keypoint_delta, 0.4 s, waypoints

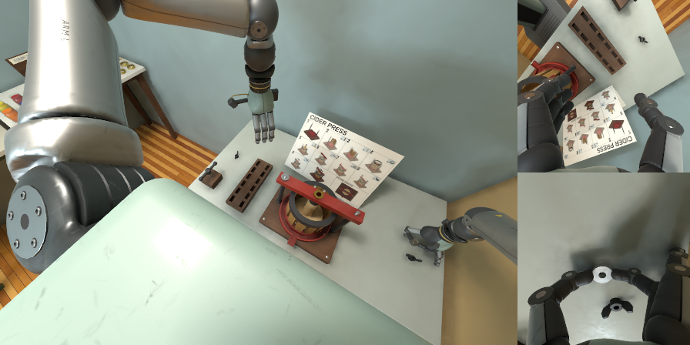R 673 795 141, 0 100 0, 69 0 -72, 23, tips 0 -23 129, 23 94 136, 0 18 131, -23 94 136. L 5 428 458, 1 100 0, -22 0 97, 95, tips 0 57 145, 23 -56 147, 0 -56 147, -23 -56 147. Base. Camera 800, 0 85 53, 100 0 0

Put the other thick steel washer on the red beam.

R499480500510501489490501510t500503499i500495503m500497498r500491505 L500500500500500505502500496t500500500i500500500m500500500r500500500 B500500500
